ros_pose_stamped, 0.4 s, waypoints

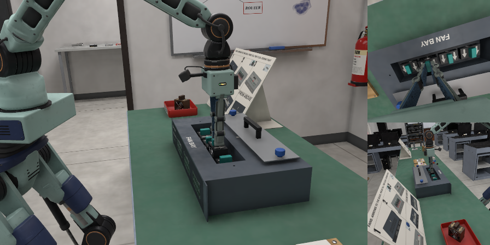R 604 -31 22, 0 0 -100, -34 94 0, 13. Camera 657 -832 332, -17 93 -32, 99 16 -4
pose: {position: {x: 0.6038, y: -0.0309, z: 0.0220}, orientation: {x: -0.170, y: 0.985, z: 0.000, w: 0.001}}
gripper: {position: 0.0131}

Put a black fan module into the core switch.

pose: {position: {x: 0.6036, y: -0.0308, z: 0.0003}, orientation: {x: -0.171, y: 0.985, z: 0.000, w: 0.001}}
gripper: {position: 0.0003}
